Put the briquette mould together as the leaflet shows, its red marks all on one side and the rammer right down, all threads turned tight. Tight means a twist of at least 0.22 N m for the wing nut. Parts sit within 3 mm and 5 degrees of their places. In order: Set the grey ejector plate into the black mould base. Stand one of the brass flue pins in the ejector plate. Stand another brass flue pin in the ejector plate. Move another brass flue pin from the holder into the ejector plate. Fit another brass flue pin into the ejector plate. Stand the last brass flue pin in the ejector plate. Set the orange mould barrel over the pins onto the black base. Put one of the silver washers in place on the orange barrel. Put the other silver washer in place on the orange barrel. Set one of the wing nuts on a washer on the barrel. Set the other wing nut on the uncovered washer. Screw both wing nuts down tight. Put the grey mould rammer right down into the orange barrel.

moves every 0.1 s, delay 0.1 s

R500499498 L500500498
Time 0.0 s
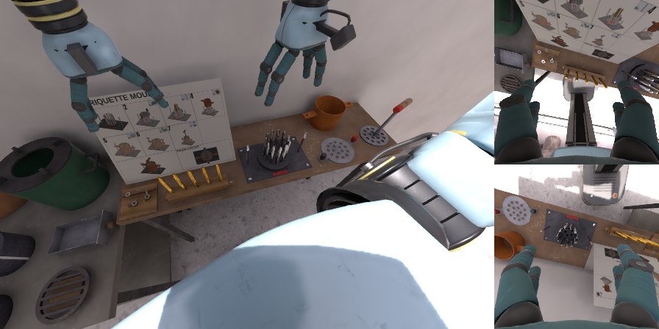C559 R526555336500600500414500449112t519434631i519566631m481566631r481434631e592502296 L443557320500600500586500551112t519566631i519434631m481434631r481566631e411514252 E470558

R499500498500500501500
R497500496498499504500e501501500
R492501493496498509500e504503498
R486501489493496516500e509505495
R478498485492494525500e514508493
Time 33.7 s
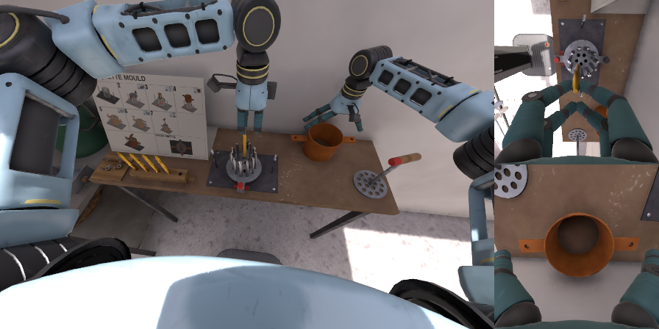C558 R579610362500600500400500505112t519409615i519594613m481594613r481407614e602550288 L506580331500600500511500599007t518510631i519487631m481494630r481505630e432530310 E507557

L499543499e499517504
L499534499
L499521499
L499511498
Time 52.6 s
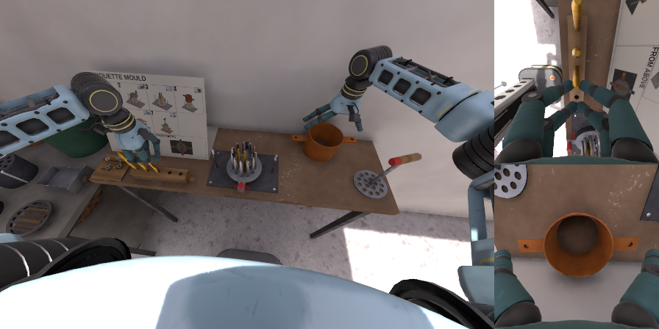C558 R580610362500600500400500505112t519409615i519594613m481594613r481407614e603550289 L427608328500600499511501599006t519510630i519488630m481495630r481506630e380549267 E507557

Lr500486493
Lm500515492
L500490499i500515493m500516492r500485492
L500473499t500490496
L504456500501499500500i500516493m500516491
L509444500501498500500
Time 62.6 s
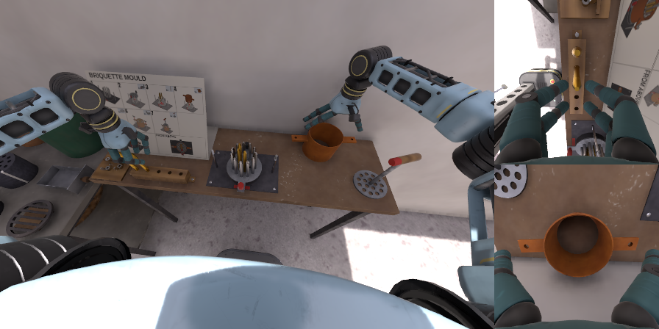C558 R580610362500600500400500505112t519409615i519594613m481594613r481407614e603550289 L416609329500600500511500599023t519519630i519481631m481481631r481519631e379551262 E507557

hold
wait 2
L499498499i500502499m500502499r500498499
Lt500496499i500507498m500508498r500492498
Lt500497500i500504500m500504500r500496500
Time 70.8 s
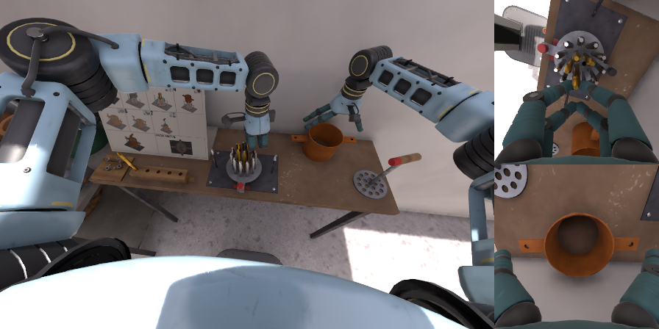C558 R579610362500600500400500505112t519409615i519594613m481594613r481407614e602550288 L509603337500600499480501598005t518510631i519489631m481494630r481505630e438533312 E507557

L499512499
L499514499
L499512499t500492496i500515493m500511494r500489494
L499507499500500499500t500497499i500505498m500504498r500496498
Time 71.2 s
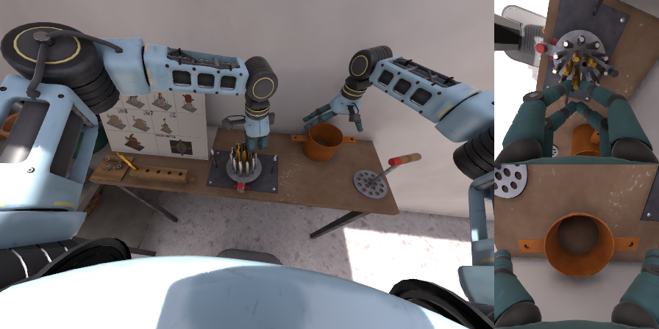C558 R579610362500600500400500505112t519409615i519594613m481594613r481407614e602550288 L509606337500600499480501598005t518510631i519489631m481494630r481505630e438535312 E507557

Lt500501500i500499500m500499500r500501500
Lt500503500i500497500m500497500r500503500
L499496499t500505500i500495500m500495500r500505500
L499482499t500506500i500494500m500492500r500508500e501491498
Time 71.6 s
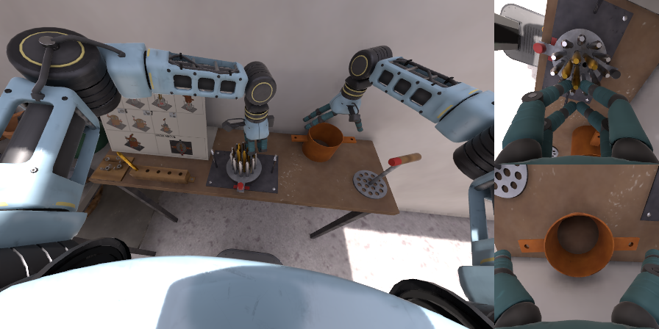C558 R579610362500600500400500505112t519409615i519594613m481594613r481407614e602550288 L509608337501600499480501598009t519512631i519487631m481492630r481507630e438536313 E507557

L494466499t500506500i500494500m500492501r500509501e495483495
L472464497500503500500i500497500m500492501r500508501e474482491
L445472494500505500500e451487486
L423485493500507500500r500503500e431495479
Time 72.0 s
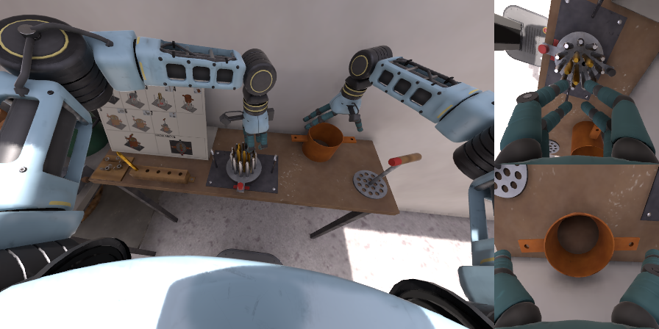C558 R579610362500600500400500505112t519409615i519594613m481594613r481407614e602550288 L507601336501600499481501598022t519518631i519481631m481485631r481516631e436532311 E507557

L410495492500508500500m500498500r500502500e422503471
L405502491500509501500e422510464
L405506491500510501500e425515457
L405508490500510501500e430519450
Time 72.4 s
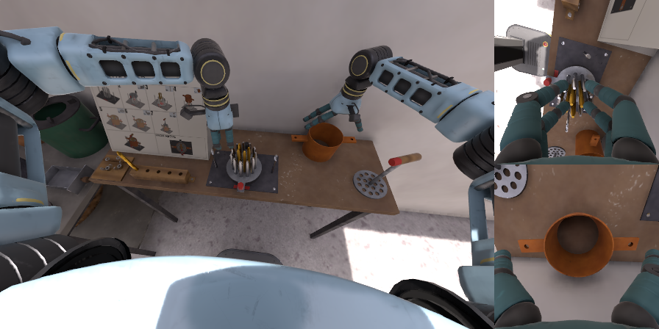C558 R580610362500600500400500505112t519409615i519594613m481594613r481407614e602550288 L482597335501600499489501599022t519519631i519481631m481481631r481519631e413531303 E507557

L405509490500509501500e437523445
L405509490500509501500
L405509490500509502500
L405509490500509502500
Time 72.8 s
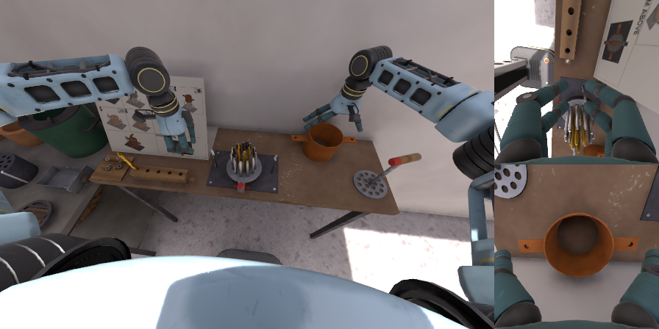C558 R580610362500600500400500505112t519409615i519594613m481594613r481407614e603550288 L449600332502600500500500600022t519519631i519481631m481481631r481519631e387540281 E507557

L407510491500509502500
L415512493500507501500
L426514496500506501500
L441516498
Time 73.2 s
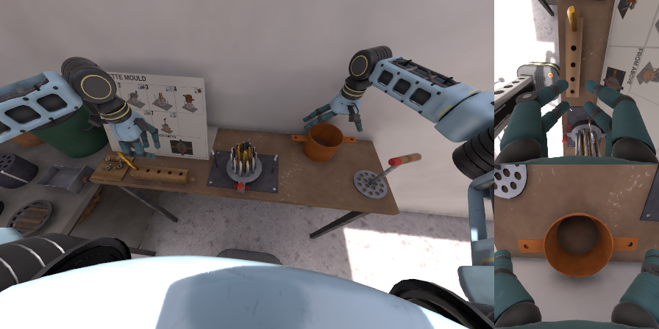C558 R580610362500600500400500505112t519409615i519594613m481594613r481407614e603550289 L424603330501600500508500600022t519519631i519481631m481481631r481519631e380548267 E507557

L456515500
L471512500
L484507500
hold
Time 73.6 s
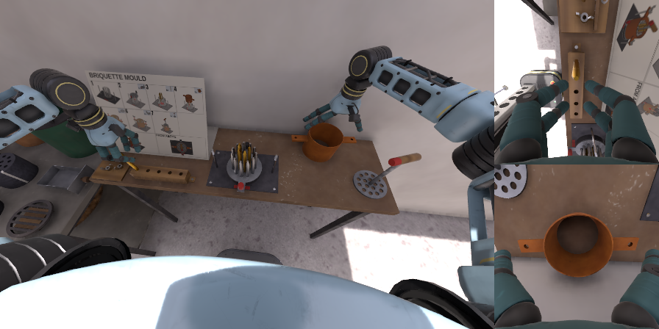C558 R580610362500600500400500505112t519409615i519594613m481594613r481407614e603550289 L408608330501600500511500599022t519519631i519481631m481481631r481519631e378552259 E507557

hold
hold
hold
hold
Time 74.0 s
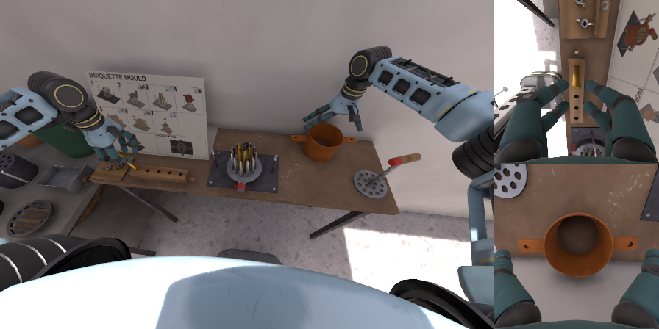C558 R580610362500600500400500505112t519409615i519594613m481594613r481407614e603550289 L406608330501600500511500599022t519519631i519481631m481481631r481519631e378552259 E507557

hold
hold
L502499499
hold
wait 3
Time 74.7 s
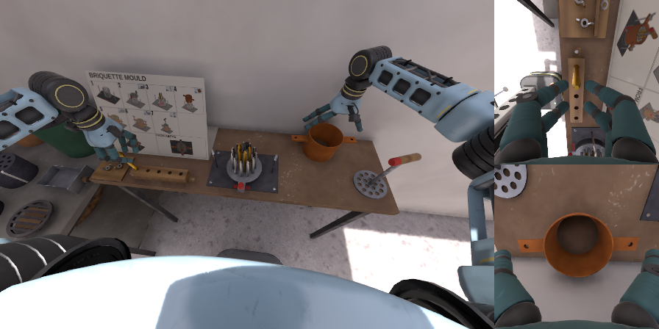C558 R580610362500600500400500505112t519409615i519594613m481594613r481407614e603550289 L406608330500600500511500599022t519519631i519481631m481481631r481519631e378552259 E507557

R500502498500499500500t500512508i500487509m500487509r500513509 L499499498t500498499i500504499m500504499r500497499
R499506498 Lt500495498i500509497m500509497r500491497
R499509498t500507504i500487508m500487508r500513508 Lt500496500i500505500m500505500r500495500
R499510498500499500500t500503501i500496502m500496502r500504502 L499499499i500504501m500503501r500497501
R499510498t500502501i500497501m500497502r500503501 Lt500498501i500502501m500502501r500498501
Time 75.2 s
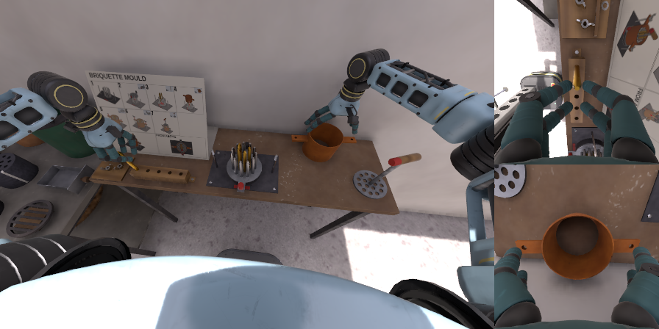C558 R579612362500600500400500504112t519419622i519581622m481582621r481419622e603550289 L406608330500600500512500599013t519515630i519487630m481487630r481513630e378552258 E507557

R499510498t500503502i500496502m500496502r500503502 L500499499t500496501i500504501m500504501r500496501
R499510499t500509505i500486507m500486507r500514507 Li500505500m500505500r500495500
R500510499t500504502i500495503m500497501r500506503 Lt500500501i500501500m500505500r500495500
R500510499t500499499i500502499m500501499r500498499 Lt500501500m500505500r500495500
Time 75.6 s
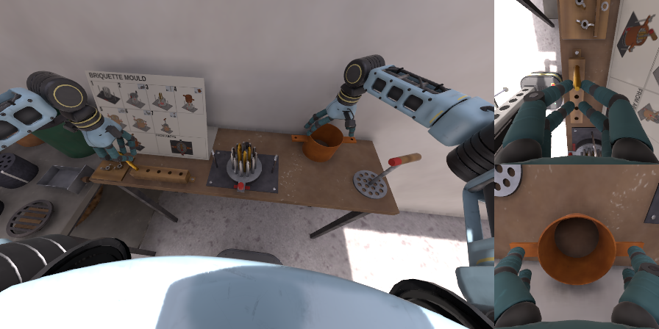C558 R579615362500600500400500503112t519424625i519574625m481575625r481426626e602552289 L406608330500600500511500599009t519513632i519488632m481490631r481510631e378552258 E507557

R500510498t500498499i500504499m500503499r500497499 Lt500501499i500500499m500505500r500495500
R500510498t500503502i500496502m500495503r500504502 Lt500493497i500509497m500506497r500495497
R500509499t500503502i500497502m500498502r500503502 Lt500488496i500516494m500511494r500489494
R501506499t500503502i500495503m500497502r500504502 Lt500486495i500520491m500516491r500484491
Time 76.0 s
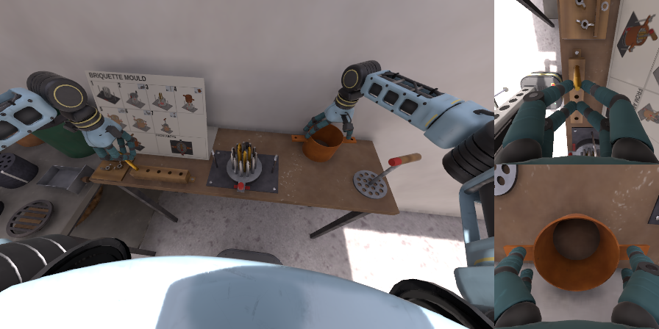C558 R579619362500600500400500503112t519426626i519574626m481574626r481427627e602554289 L406608330500600500511500599007t519512631i519489631m481494631r481506631e378552258 E507557

R501503499t500503502i500497502m500498502r500502502
Ri500497502m500497502r500502502
Rt500503502i500497502m500496502r500503502
Rt500503502i500497502m500495503r500504503
